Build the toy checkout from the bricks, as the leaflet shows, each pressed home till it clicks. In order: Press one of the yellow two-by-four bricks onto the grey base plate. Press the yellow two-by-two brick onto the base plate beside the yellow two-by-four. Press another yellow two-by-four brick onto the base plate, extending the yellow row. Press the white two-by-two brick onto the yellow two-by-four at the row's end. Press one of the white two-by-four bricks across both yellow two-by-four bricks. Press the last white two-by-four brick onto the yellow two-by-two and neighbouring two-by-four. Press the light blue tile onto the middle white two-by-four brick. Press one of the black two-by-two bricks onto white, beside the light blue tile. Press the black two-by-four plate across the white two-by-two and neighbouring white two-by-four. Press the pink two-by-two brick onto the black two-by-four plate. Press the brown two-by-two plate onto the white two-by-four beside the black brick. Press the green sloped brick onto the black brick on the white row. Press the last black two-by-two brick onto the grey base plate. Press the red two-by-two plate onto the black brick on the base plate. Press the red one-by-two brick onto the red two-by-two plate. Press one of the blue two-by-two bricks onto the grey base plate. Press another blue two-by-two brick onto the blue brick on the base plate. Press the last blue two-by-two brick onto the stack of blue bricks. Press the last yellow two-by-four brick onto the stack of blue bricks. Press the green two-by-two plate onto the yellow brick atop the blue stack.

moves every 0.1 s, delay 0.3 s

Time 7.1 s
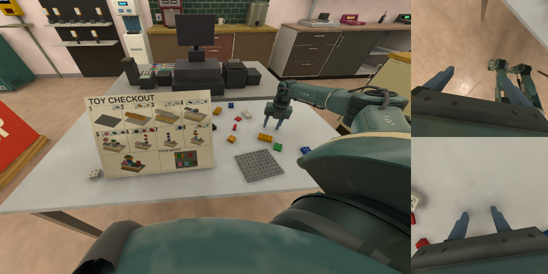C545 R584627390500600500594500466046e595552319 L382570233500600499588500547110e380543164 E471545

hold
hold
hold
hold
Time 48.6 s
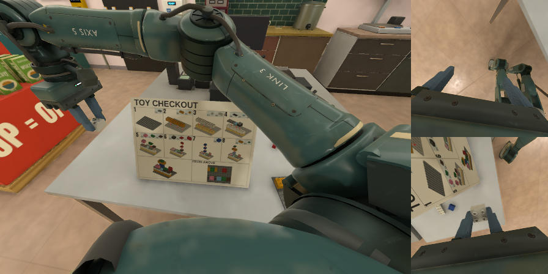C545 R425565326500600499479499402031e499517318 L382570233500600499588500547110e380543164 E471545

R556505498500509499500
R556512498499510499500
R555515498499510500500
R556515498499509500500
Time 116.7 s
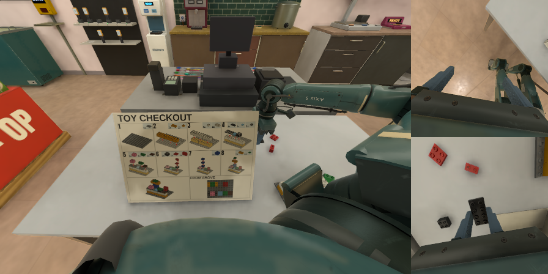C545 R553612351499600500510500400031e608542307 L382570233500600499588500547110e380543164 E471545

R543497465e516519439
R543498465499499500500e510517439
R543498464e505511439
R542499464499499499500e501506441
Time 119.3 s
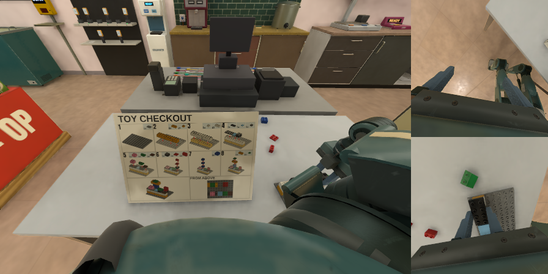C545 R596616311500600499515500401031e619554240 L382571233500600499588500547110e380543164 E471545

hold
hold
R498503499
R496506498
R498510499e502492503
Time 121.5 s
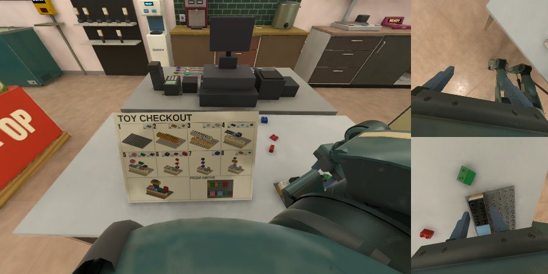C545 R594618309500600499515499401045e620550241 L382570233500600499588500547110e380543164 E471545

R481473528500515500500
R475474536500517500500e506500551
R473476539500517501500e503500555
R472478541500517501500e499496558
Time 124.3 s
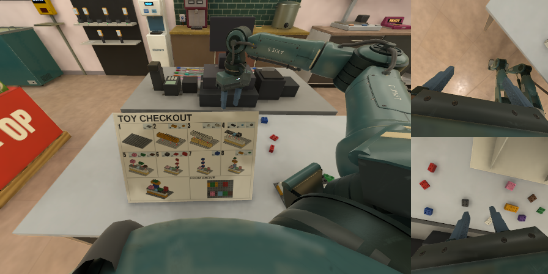C545 R522582371499600499410499457045e583532328 L382571233500600499588500547110e380543164 E471545

Re497482497
R500499500e495480497
Re495480496
R500499501501500500500e494481496
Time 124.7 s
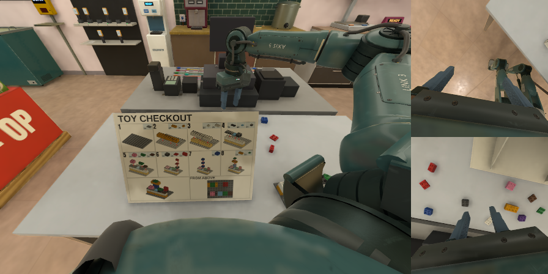C545 R522582370499600499410499457045e583525327 L382571233500600499588500547110e380543164 E471545

Re496487497
R500500500
hold
hold
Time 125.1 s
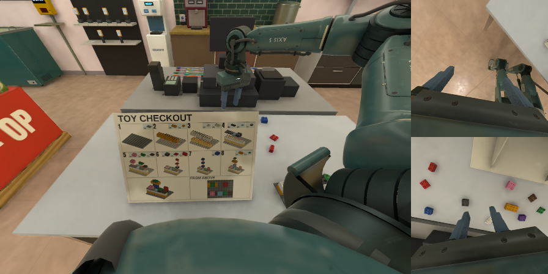C545 R522582371499600500410499457045e581517325 L382571233500600499588500547110e380543164 E471545

hold
R494505497500506500500e497503503
R488511494500512500500e495508506
R479519490500515499500e491514510
R472525486500515500500
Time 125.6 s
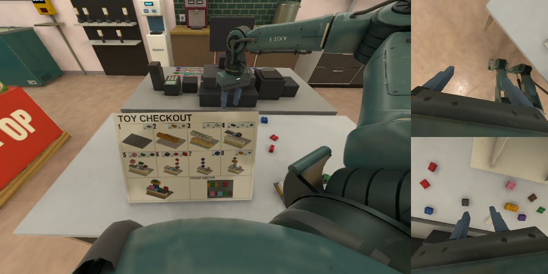C545 R522582371499600500410499457045e581515325 L382571233500600499588500547110e380543164 E471545

R467530483499515500500
R465531482500514500500e477512513
R464532483500514500500e475514513
R465533483500515501500
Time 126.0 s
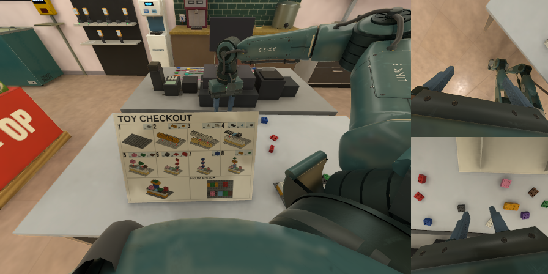C545 R514589367500600500403500475045e577520328 L382571233500600499588500547110e380543164 E471545

R468532484500515501500
R473531485500515500500
R479528489499515500500
R486524493500514500500
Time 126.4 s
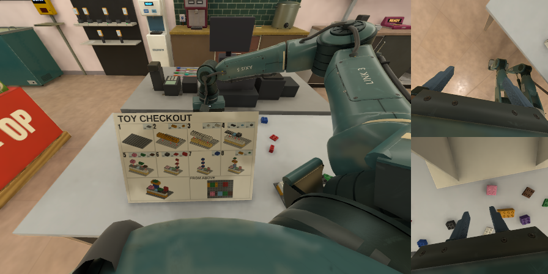C545 R500603360500600500400500496045e566524334 L382571233500600499588500547110e380543164 E471545

R493518497500509500500
R497513499500504501500
R499507500
hold
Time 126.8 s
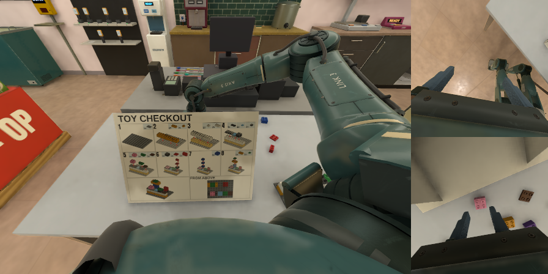C545 R491614355501600499402501517045e556528337 L382571233500600499588500547110e380543164 E471545

hold
R501506502
R502513503
R502520502
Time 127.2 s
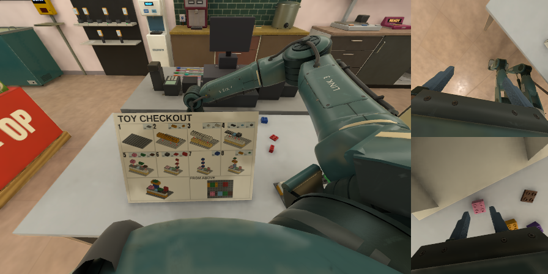C545 R490618354500600499402500521045e555530337 L382571233500600499588500547110e380543164 E471545

R501521501
R500517501
R500511501
R501506500
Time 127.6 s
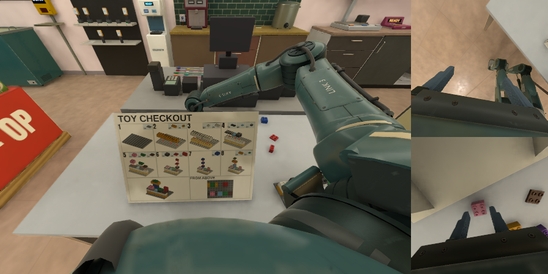C545 R490624355500600499402500521045e554533338 L382571233500600499588500547110e380543164 E471545

hold
hold
R500499500500500500460
R500499500500500500460
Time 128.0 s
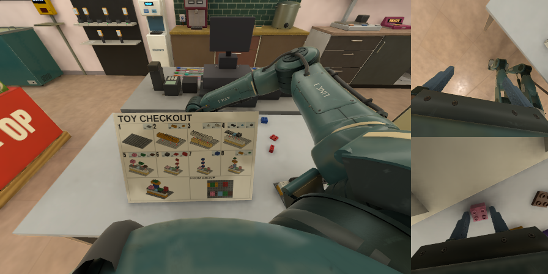C545 R491628355500600499402500521045e553536338 L382571233500600499588500547110e380543164 E471545

R500500500500500500460
R500500500500500500466
hold
hold
hold
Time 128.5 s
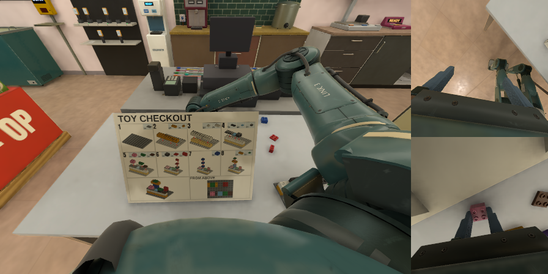C545 R491628355500600499402500521031e553535338 L382571233500600499588500547110e380543164 E471545

hold
R500489500
R501478501
R511468503500499500500e514481496
R523466505500498500500
R538473509500497500500
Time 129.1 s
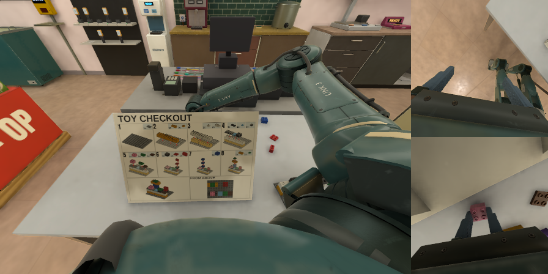C545 R491625355500600499402500521031e553535338 L382571233500600499588500547110e380543164 E471545

R548483512500496499500e547504488
R554490513500496499500
R556493513500496499500
R556494512500496500500
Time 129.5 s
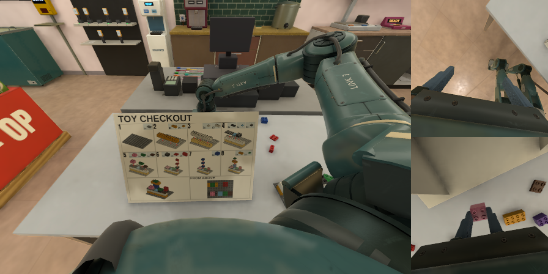C545 R502613358500600499402500517031e564528335 L382571233500600499588500547110e380543164 E471545

R555494508500496500500
R555495502500496500500
R555495496500496499500
R554496487500496499500
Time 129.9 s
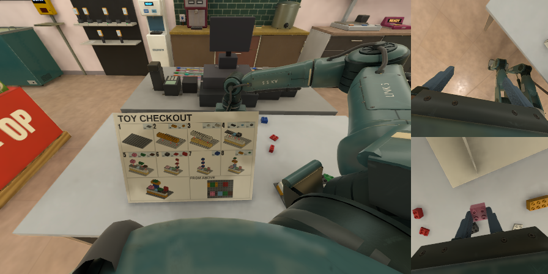C545 R525610363499600499401500511031e584531327 L382571233500600499588500547110e380543164 E471545

R552496479500496499500
R548497471500496499500
R544497465499496499500
R540498460499496500500
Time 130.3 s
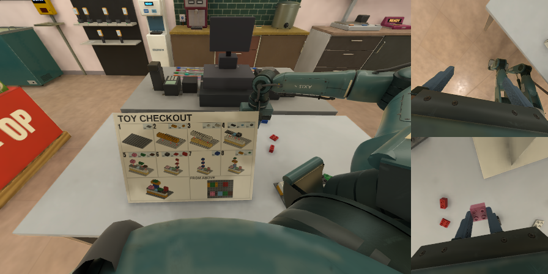C545 R548608359500600500400500505031e601536314 L382571233500600499588500547110e380543164 E471545

R538499458499496500500
R537499457499496499500
R537499457499496499500
R537499457500496500500e506520438
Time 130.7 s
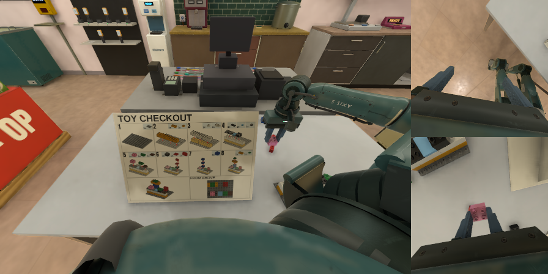C545 R565606344499600500400499499031e616547293 L382571233500600499588500547110e380543164 E471545

R537500458500496500500e501518437
R534502461499496500500e498508442
R530505465499496499500e497494449
R524508472499496499500e496492460
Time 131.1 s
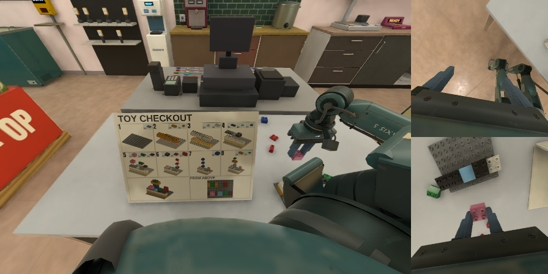C545 R580606326500600500400500493031e621557267 L382571233500600499588500547110e380543164 E471545

R518511480500496500500e495495470
R510513489500497500500e496500483
R504513495e498500493
R501508499
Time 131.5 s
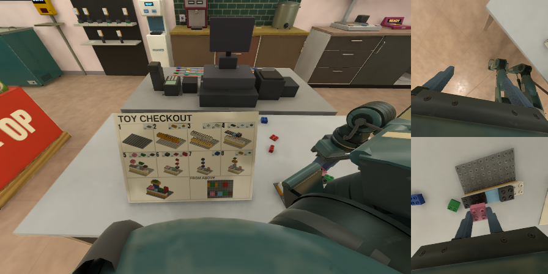C545 R592608313500600499401500487031e620557246 L382571233500600499588500547110e380543164 E471545

hold
hold
hold
hold
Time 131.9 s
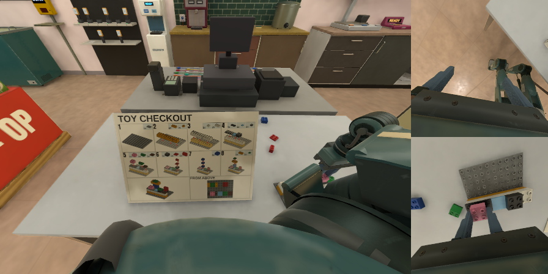C545 R594612311500600499401500485031e619557241 L382571233500600499588500547110e380543164 E471545

hold
hold
R500502501500499500500
R500503501
R500503500
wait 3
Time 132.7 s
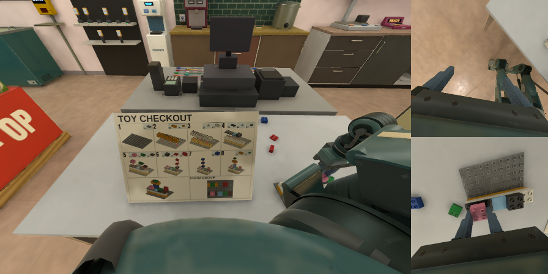C545 R594613311500600499401500484031e619557241 L382571233500600499588500547110e380543164 E471545

R499503498
R499506497e501493498
R499509498e502490500
R500513500e502492504
R500515501e502495504
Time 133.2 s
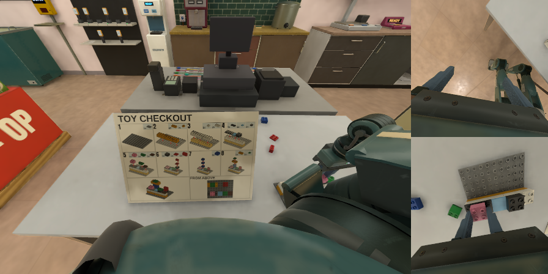C545 R594614310500600500401500484031e619557241 L382571233500600499588500547110e380543164 E471545

R501518501e501499502
Re500503501
R501518500
hold
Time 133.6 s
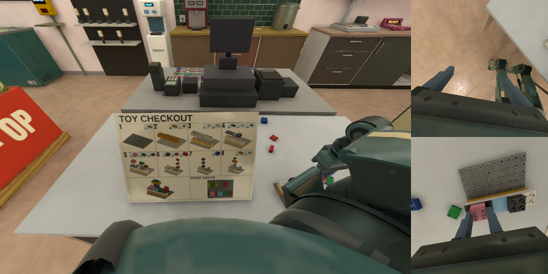C545 R594615311500600500401500484031e620553242 L382571233500600500588500547110e380543164 E471545

hold
R500513500
R500508500
R500504500
R500502501500500500514
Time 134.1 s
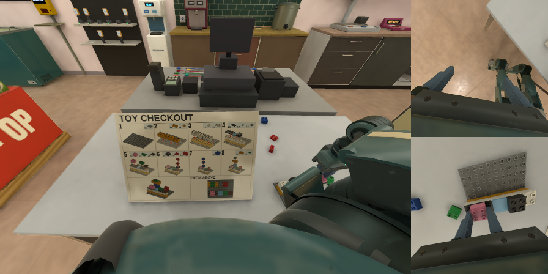C545 R594615311500600500401500484031e620553242 L382571233500600499588500547110e380543164 E471545

R500501501
hold
hold
R500498500
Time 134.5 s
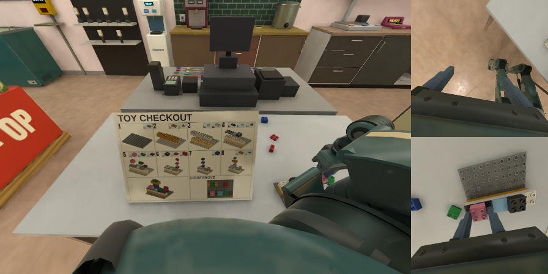C545 R593615310500600499401500484040e619553241 L382570233500600499588500547110e380543164 E471545

R500490500
R498482502500499500500
R488478514500497500500e504500521
R478480528500495500500e507501541
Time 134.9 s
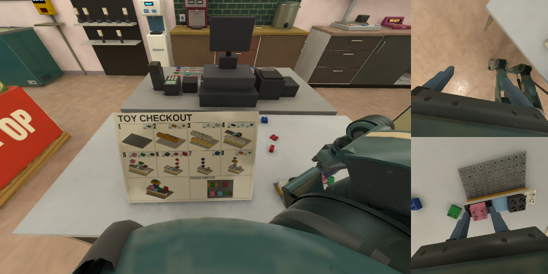C545 R593614311500600499401500484045e620552241 L382570233500600499588500547110e380543164 E471545

R470487539500494500500e507498557
R466494542500493501500e503494563
R463497541500493501500e498493563
R461499539500493500500e494489561
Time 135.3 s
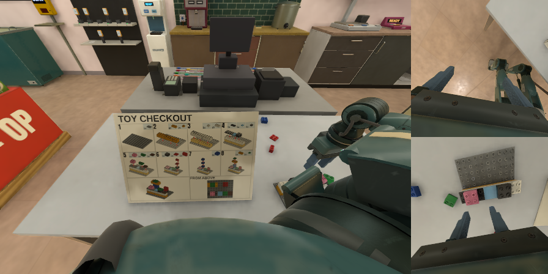C545 R588606318501600500402501479045e621552249 L382571233500600499588500547110e380543164 E471545

R459500537501493500500e488487560
R457500535501493500500e483489557
R455500532500494501500
R454500531500494501500
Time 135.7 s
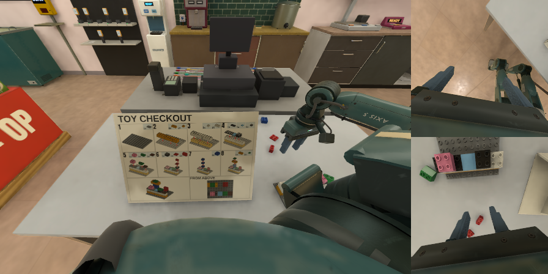C545 R572605335501600499405500470045e621549276 L382571233500600499588500547110e380543164 E471545

R453501529501493500500
R453501529501493500500
R453501529500493501500
R453501528500494501500
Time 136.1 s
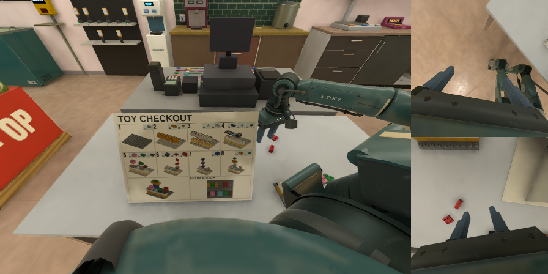C545 R554605349500600499408500461045e612543300 L382571233500600499588500547110e380543164 E471545

R457501526501494501500
R462500523501493500500
R472500517500493500500
R480500511500494501500
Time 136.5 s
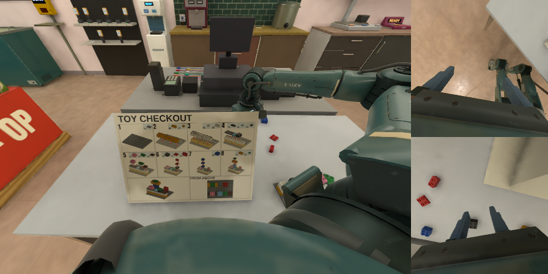C545 R534606361500600499412500452045e597539318 L382571233500600499588500547110e380543164 E471545

R490501506501496501500
R497500502
hold
hold
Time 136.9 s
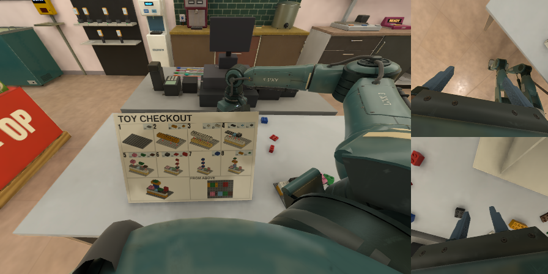C545 R524606368500600499417499444045e585538327 L382571233500600499588500547110e380543164 E471545

Re499494500
hold
Re496487501
Re495483501
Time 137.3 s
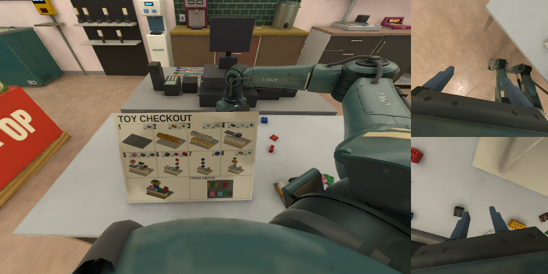C545 R523606368500600500417500444045e585538328 L382571233500600499588500547110e380543164 E471545

R500499501e493480501
Re494482500
Re494484500
hold
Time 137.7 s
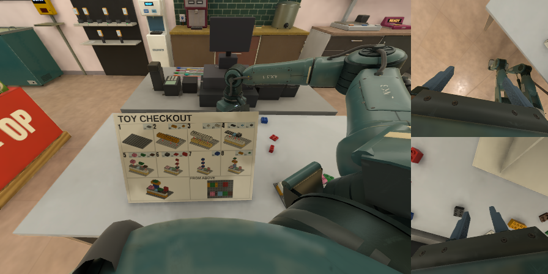C545 R523606368499600500417499444045e584533328 L382571233500600499588500547110e380543164 E471545

hold
hold
B500501501
B502504510
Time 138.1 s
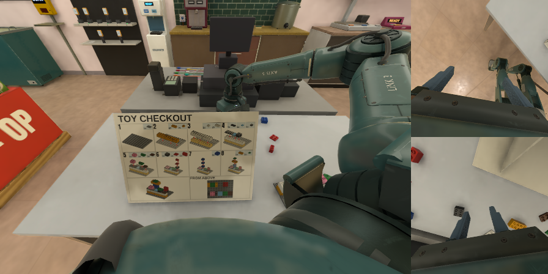C545 R523606368499600500417499444045e582526328 L382571233500600499588500547110e380543164 E471545

B504511526
B506519544
B508525557
B509528565
B510529566
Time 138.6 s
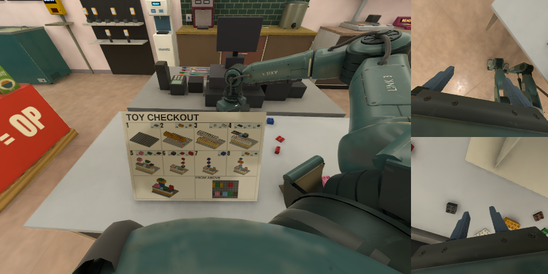C545 R523606368499600499417499444045e584526326 L382570233500600499588501547110e379543166 E471545

B509526560
B507521549
B504514533
R502500500500500500500
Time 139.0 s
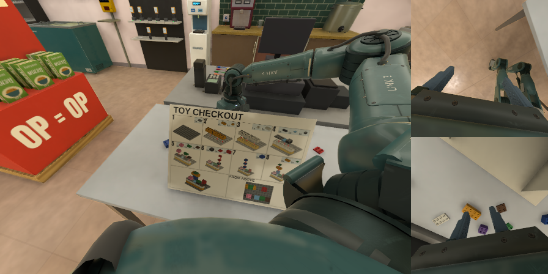C545 R523606368499600500417499444045e586526326 L382571233500600499588500547110e380543167 E471545

hold
hold
hold
hold
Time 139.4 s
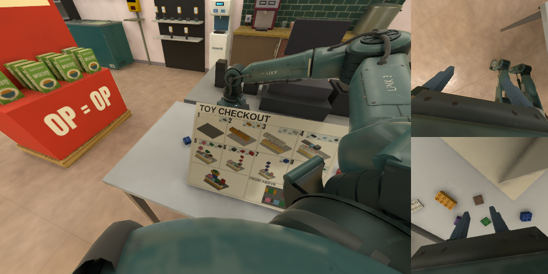C545 R524606368500600500417500444045e582526328 L382571233500600499588500547110e380543164 E471545

hold
hold
R500508501500498500500e501507501
R499517502500496500500e498514504
R499526502500496500500e499520504
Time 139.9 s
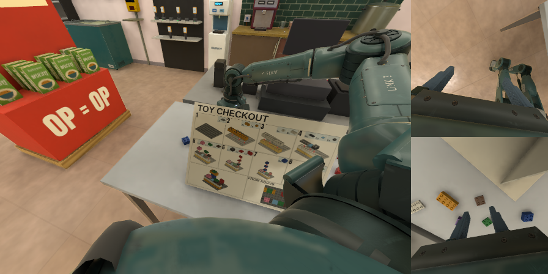C545 R523606368500600500417500444045e582526328 L382571233500600499588500547110e380543164 E471545

R500529502500496500500e498519504
R500524500
R499515500
R500507500
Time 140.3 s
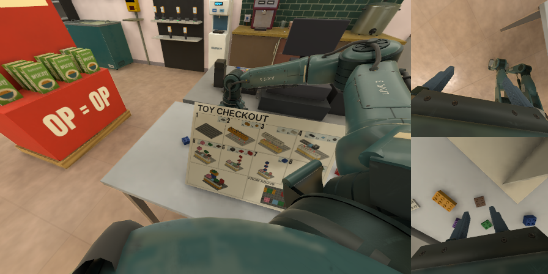C545 R523612369500600500420500440045e581531329 L382571233500600499588500547110e380543164 E471545

hold
hold
hold
R499506500500499500500
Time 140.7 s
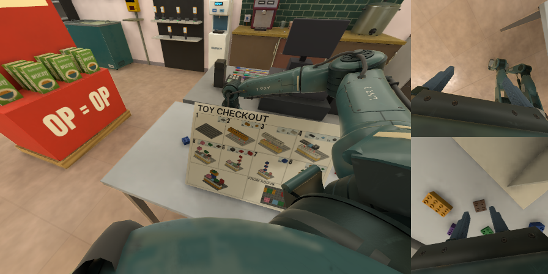C545 R523619369500600499421500439045e580535330 L382571233500600499588500547110e380543164 E471545

R499514501
R499520501
R499521501
R499517500
R499511500500499500500
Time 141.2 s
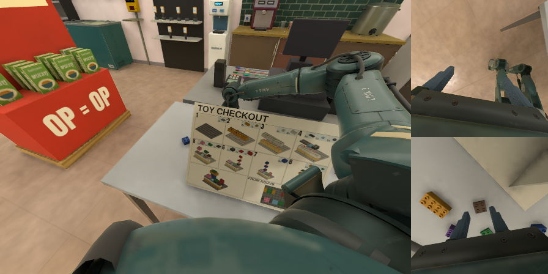C545 R523622369500600499421500438045e579536331 L382571233500600499588500547110e380543164 E471545

R500505500
hold
R500500500
R500500500500500500460
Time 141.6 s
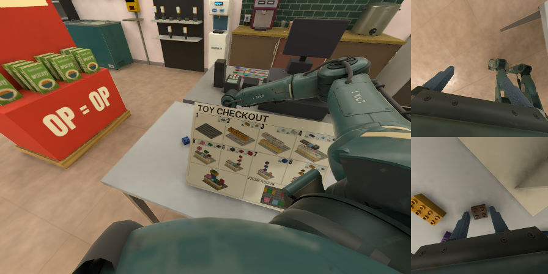C545 R523629369500600499422500438045e577539332 L382571233500600499588500547110e380543164 E471545

R500500500500500500460
R500500500500500500460
R500500500500500500465
hold
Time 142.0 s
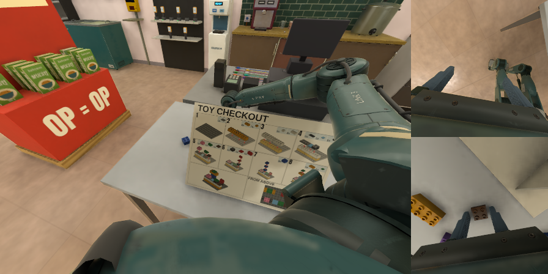C545 R523630369500600499422500437039e577539332 L382571233500600499588500547110e380543164 E471545

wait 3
R500490500500499500500
R500480500500496500500
R500470500500489500500
R500466500500483500500
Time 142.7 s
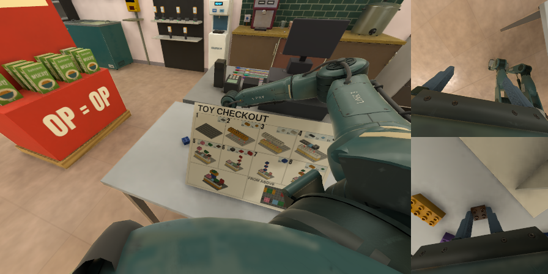C545 R523630369500600499422500437031e577539332 L382571233500600499588500547110e380543164 E471545

R500462500500481500500
R500462499500481500500
R501462499500481500500e506487495
R500464500500481500500e503486496
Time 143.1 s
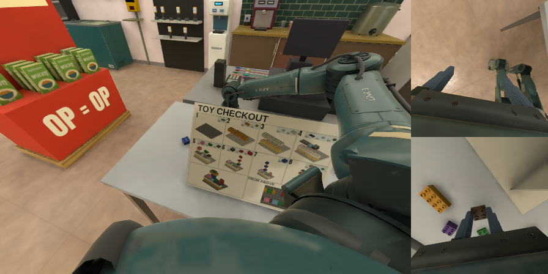C545 R523618369500600500432500427031e580536330 L382571233500600499588500547110e380543164 E471545

R500471500500480499500
R500480500500482499500
R500490500499489500500
R500497500499496500500
